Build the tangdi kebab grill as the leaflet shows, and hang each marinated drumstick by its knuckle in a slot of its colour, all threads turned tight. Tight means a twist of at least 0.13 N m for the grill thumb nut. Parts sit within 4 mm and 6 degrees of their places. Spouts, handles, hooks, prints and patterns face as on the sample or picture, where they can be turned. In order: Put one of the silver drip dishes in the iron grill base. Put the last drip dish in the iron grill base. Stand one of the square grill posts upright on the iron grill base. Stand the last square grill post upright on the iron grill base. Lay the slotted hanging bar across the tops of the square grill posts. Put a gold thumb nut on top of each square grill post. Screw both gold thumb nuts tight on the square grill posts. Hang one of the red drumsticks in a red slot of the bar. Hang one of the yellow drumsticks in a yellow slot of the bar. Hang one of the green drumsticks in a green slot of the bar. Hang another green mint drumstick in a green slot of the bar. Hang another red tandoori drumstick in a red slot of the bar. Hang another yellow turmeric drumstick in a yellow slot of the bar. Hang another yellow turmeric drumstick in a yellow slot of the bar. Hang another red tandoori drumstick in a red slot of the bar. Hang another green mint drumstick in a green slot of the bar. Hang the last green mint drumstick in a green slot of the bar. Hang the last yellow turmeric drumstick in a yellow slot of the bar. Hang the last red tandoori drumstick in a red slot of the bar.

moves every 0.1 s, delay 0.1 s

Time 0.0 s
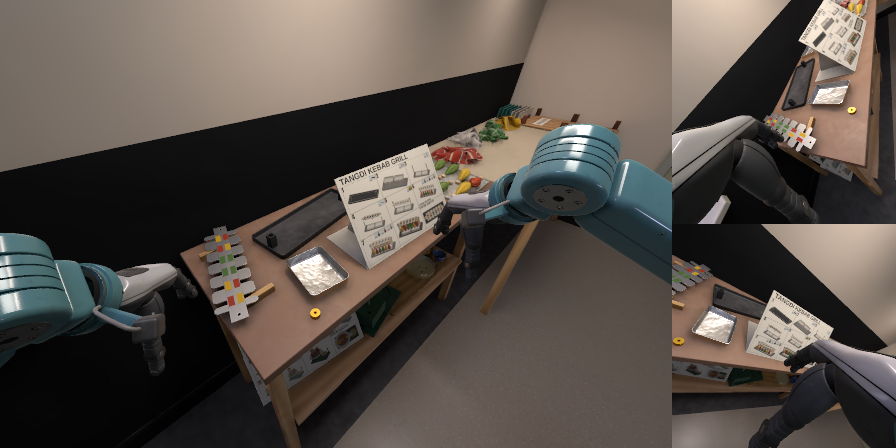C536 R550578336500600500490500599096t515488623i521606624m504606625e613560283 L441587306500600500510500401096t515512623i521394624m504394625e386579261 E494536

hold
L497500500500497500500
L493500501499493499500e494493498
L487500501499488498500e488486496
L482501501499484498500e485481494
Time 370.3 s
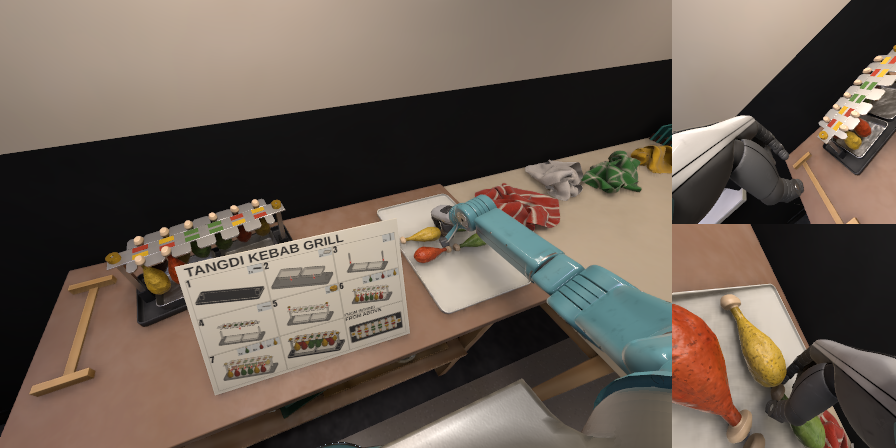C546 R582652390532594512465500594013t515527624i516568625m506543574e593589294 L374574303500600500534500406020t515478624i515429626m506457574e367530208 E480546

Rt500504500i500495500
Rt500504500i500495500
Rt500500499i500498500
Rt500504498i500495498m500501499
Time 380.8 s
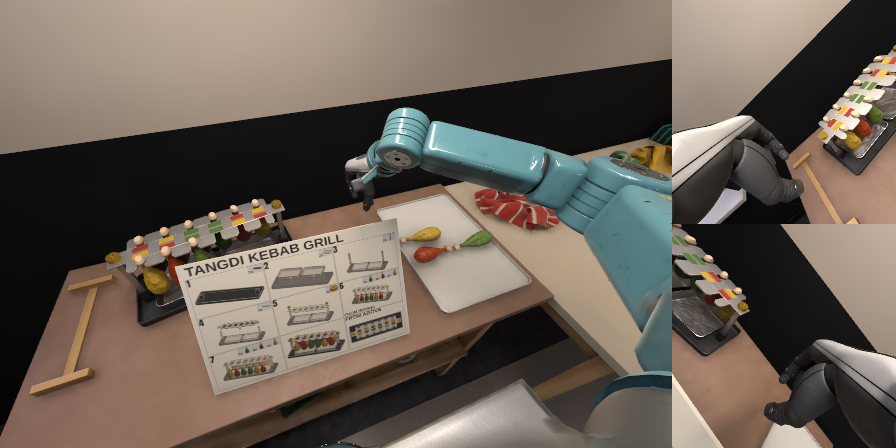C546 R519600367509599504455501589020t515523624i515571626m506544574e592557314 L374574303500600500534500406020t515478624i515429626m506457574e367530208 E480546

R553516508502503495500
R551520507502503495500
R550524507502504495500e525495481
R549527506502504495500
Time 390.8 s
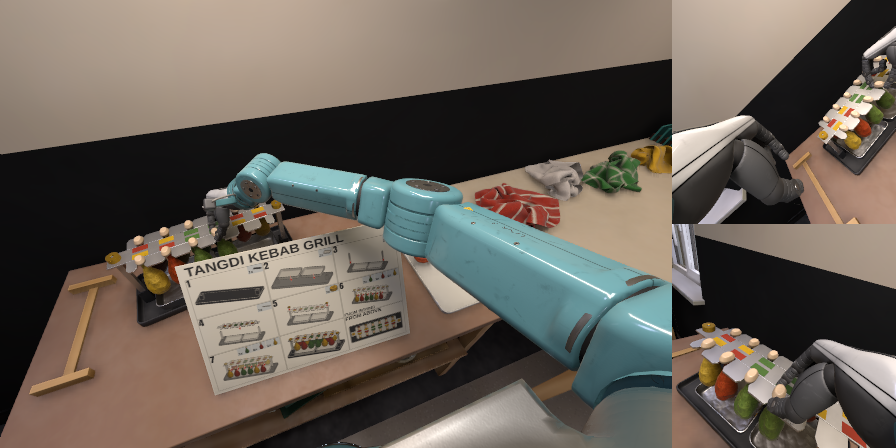C546 R430613354464590475438497579009t515529624i515561626m507545563e529565316 L374574303500600500534500406020t515478624i515429626m506457574e367530208 E480546

Rt500499500i500502500m500500501
R501501501500500499500t500499500i500502500
Rt500498500i499503500
R500501500t500495500i499508500m500499501
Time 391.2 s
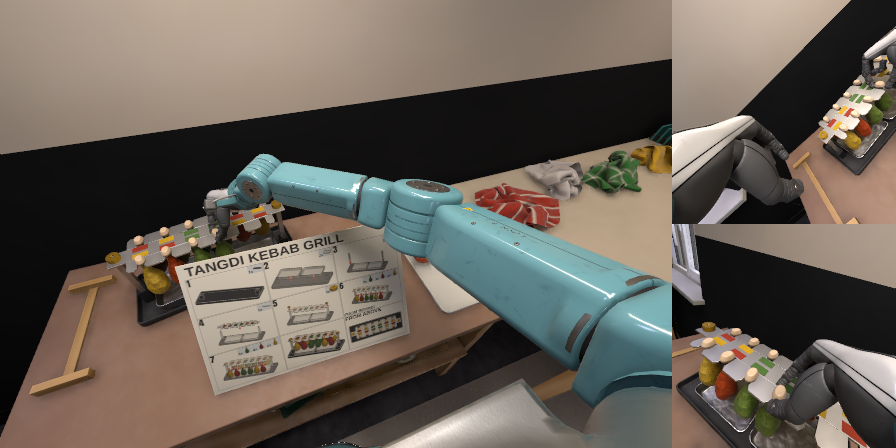C546 R430613354465590475438497579012t515527625i516562626m507545564e528565316 L374574303500600500534500406020t515478624i515429626m506457574e367530208 E480546

Rt500493500i499513500m500499505
Rt501496500i500513500m500501504
Rt501499500i500510499m500499506
Rm499500505
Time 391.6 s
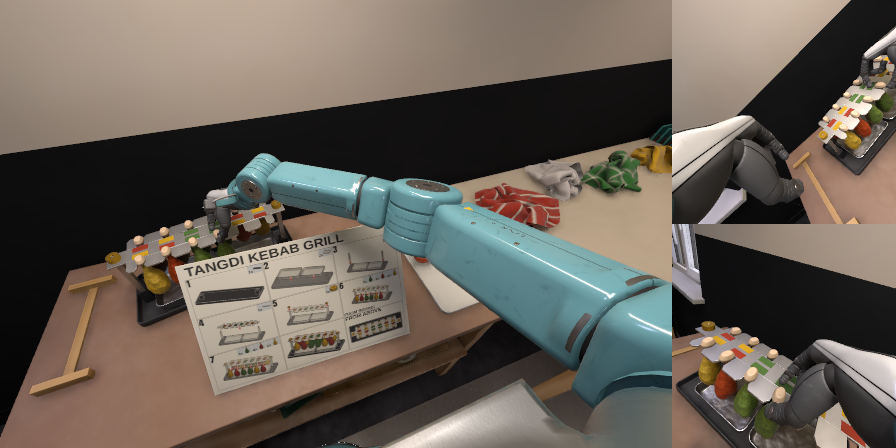C546 R430613354465590476438497579023t515521625i515574626m507545568e528565316 L374574303500600500534500406020t515478624i515429626m506457574e367530208 E480546

Rm499499505
R500497500i499500500
R500486500i500497501m500500502
R503476501i500495501e508486507
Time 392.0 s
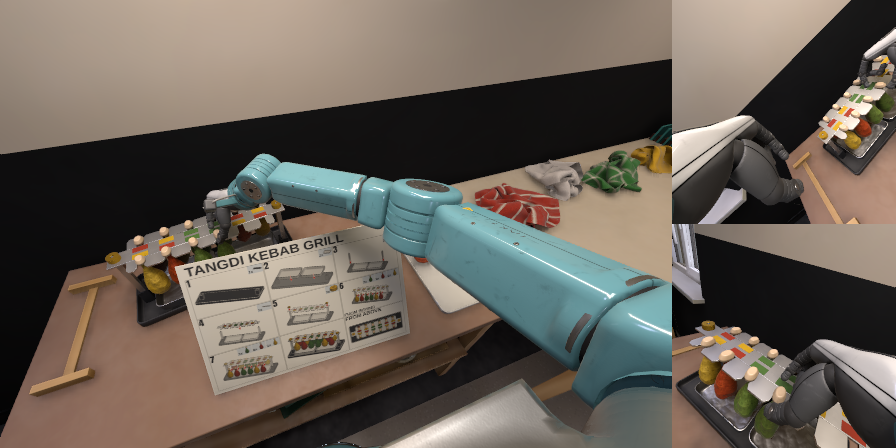C546 R430612354465590475438497579023t515522625i515577625m506544573e529564317 L374574303500600500534500406020t515478624i515429626m506457574e367530208 E480546

R520478505501502498500
R540486510502504497500
R552494513501506496500i500498500
R555497513501506495500
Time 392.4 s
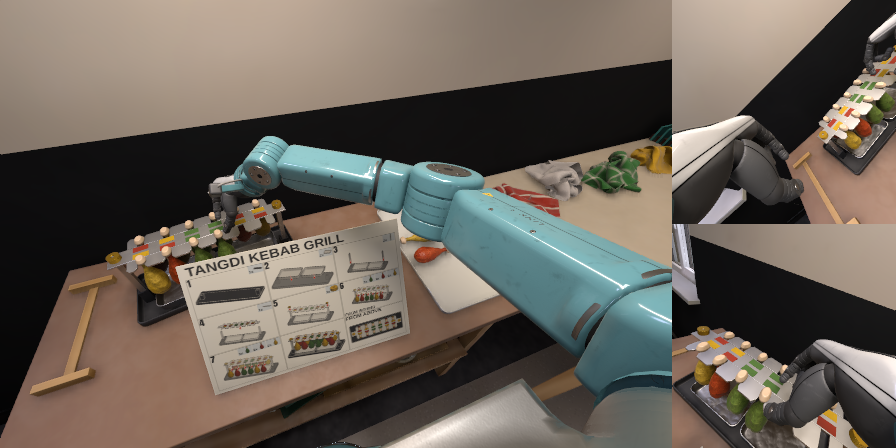C546 R441605357467592479441497581021t515522625i515573626m506544574e543561322 L374574303500600500534500406020t515478624i515429626m506457574e367530208 E480546

R555499512501505495500e546495506
R554500512502505495500e545493503
R555500513502505495500
R555500513501505495500
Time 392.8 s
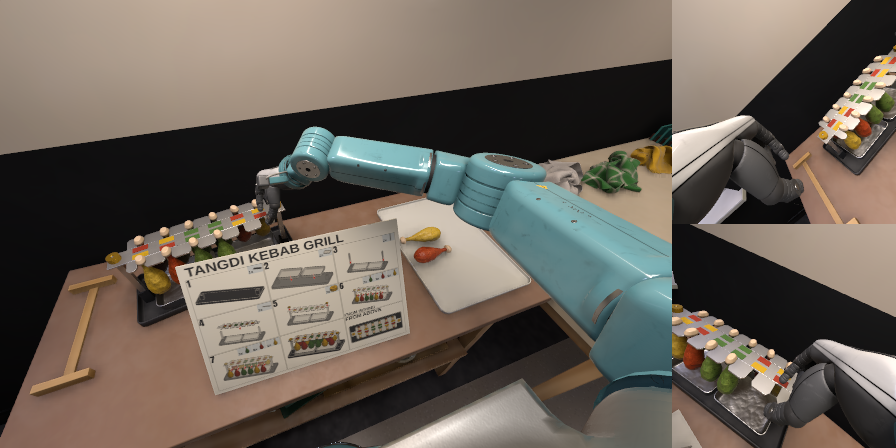C546 R464605362471594484448499585021t515522625i515572626m506544574e562559323 L374574303500600500534500406020t515478624i515429626m506457574e367530208 E480546

R555500513501505495500
R554500513501505495500
R554500513501506495500e537492492
R554500513501506495500e535490491
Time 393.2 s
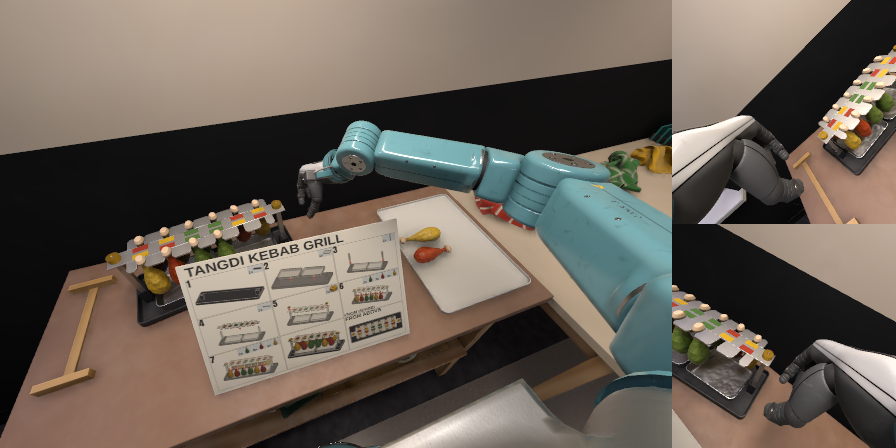C546 R488605368477596487455501589021t515522625i515572626m506544574e578557320 L374574303500600500534500406020t515478624i515429626m506457574e367530208 E480546

R555500513502505495500
R555500513502505495500
R555500513501505495500
R554500513501506495500
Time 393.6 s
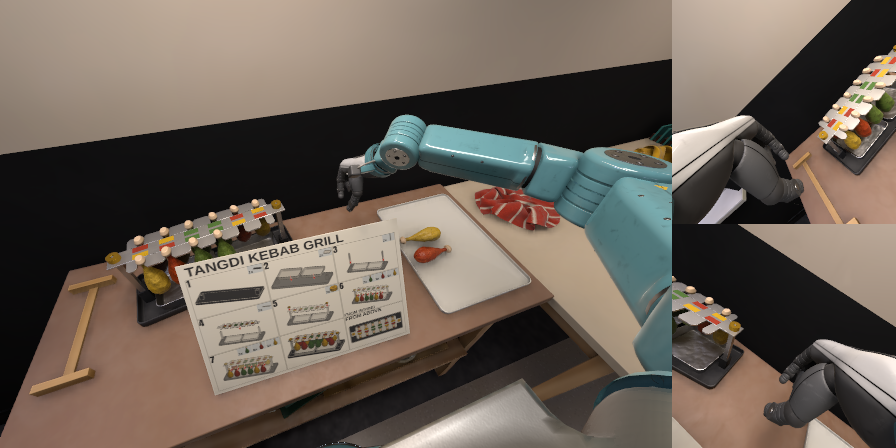C546 R511605373482598492462501593021t515522625i515572626m506544574e592554315 L374574303500600500534500406020t515478624i515429626m506457574e367530208 E480546

R554500513502506495500
R554502513502505495500
R553510512502506494500e519495487
R549519512502506494500e515497489
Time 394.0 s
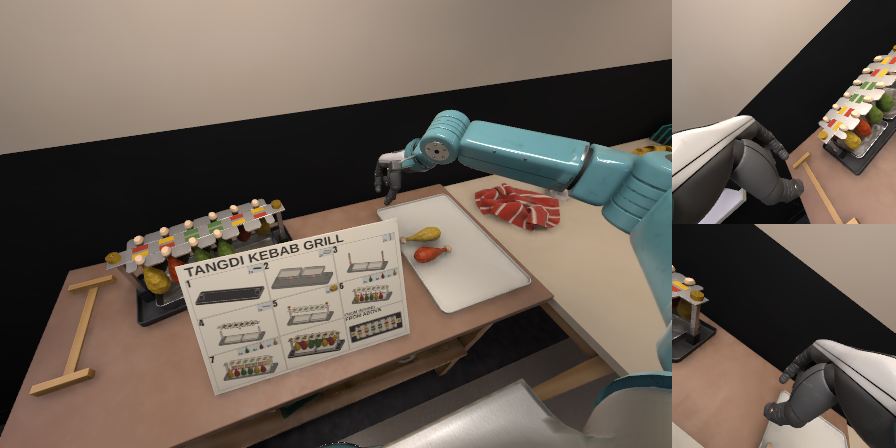C546 R534605379489599495470501595021t515522625i515572626m506544574e602552309 L374574303500600500534500406020t515478624i515429626m506457574e367530208 E480546

R540532510502506494500
R529543507502506495500
R517551504502505495500
R507552501501504496500
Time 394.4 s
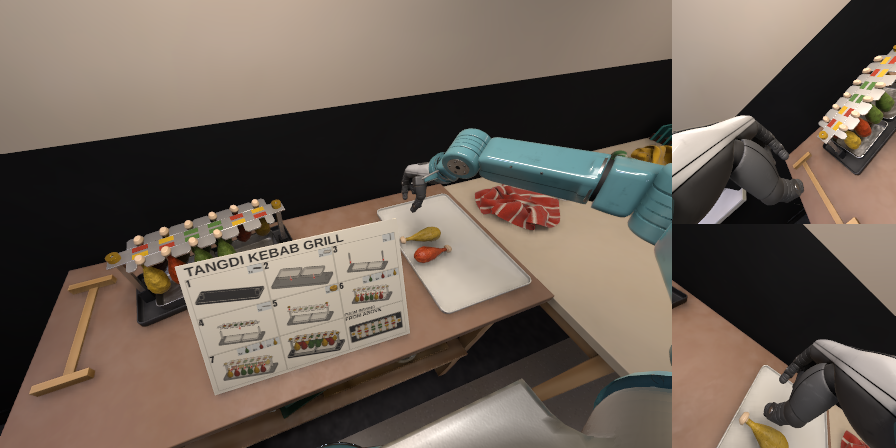C546 R549620382496600499478501598021t515522625i515572626m506544574e603555306 L374574303500600500534500406020t515478624i515429626m506457574e367529208 E480546

R502544500501503497500
R500532500501502498500
R500517500
hold
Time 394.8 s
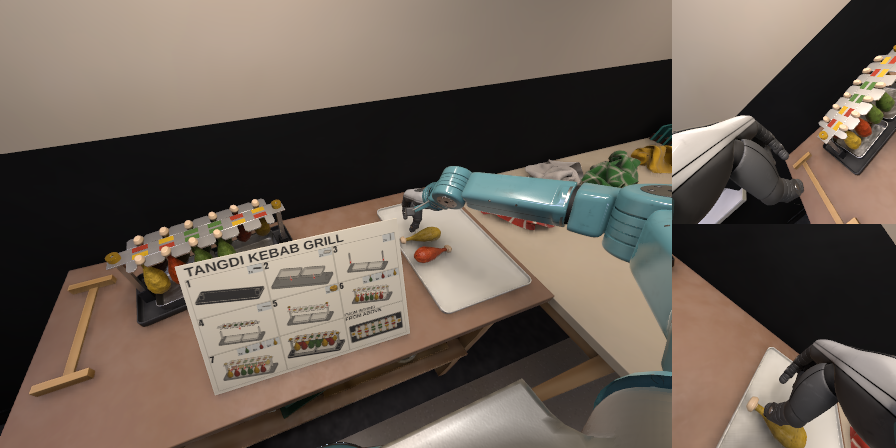C546 R550636382500600499482501598021t515522625i515572626m506544574e600562307 L374574303500600500534500406020t515478624i515429626m506457574e367529208 E480546

hold
hold
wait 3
R500510500500501500500
R500520500
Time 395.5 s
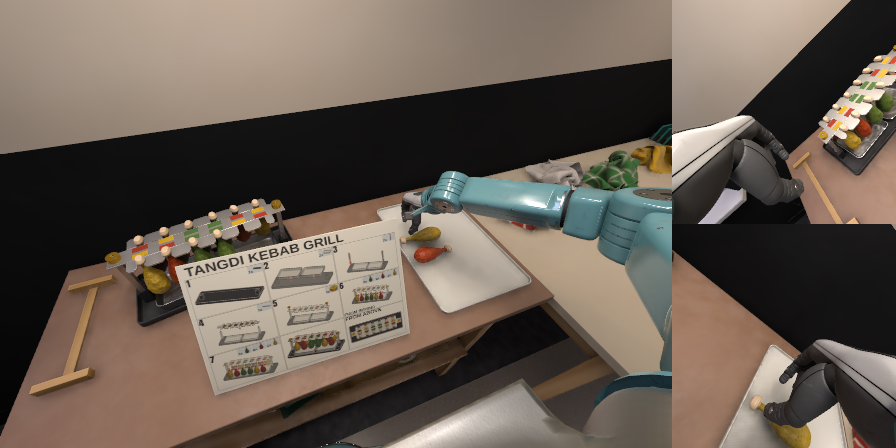C546 R551637383500600500482500598021t515522625i515572626m506544574e599562308 L374574303500600500534500406020t515478624i515429626m506457574e367529208 E480546

R500526499
R500526499
R500526499e491510501
R500522500e491508502
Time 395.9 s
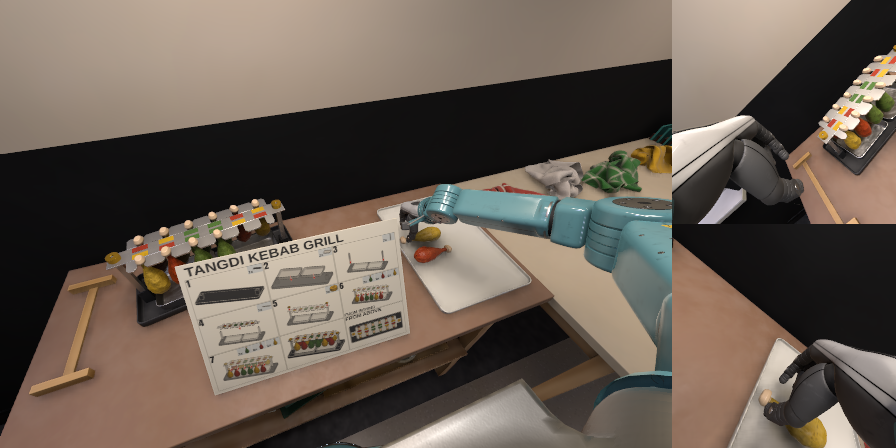C546 R551647382500600500483500599021t515522625i515572626m506544574e596567308 L374574303500600500534500406020t515478624i515429626m506457574e367529208 E480546

R500513500
hold
hold
Rt500503500i500496500
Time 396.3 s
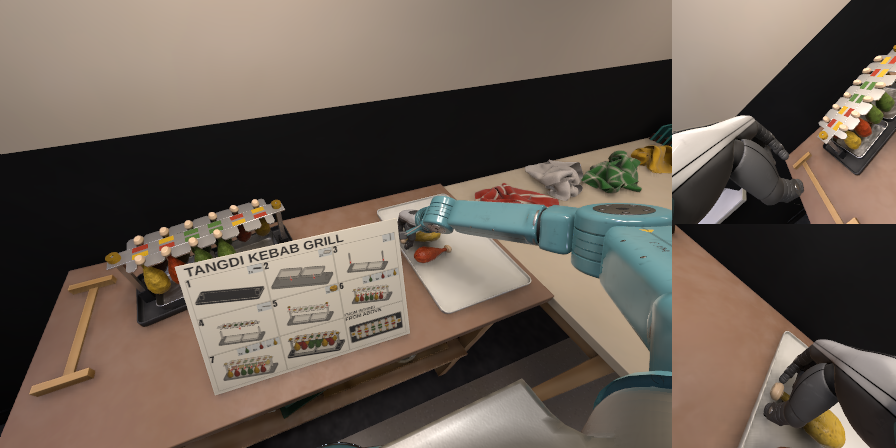C546 R550652382500600500483500599021t515522625i515572626m506544574e594569308 L374574303500600500534500406020t515478624i515429626m506457574e367530208 E480546

Rt500505500i500494500
Rt500505500i500494500
Rt500505500i500494500
Rt499505500i500494500
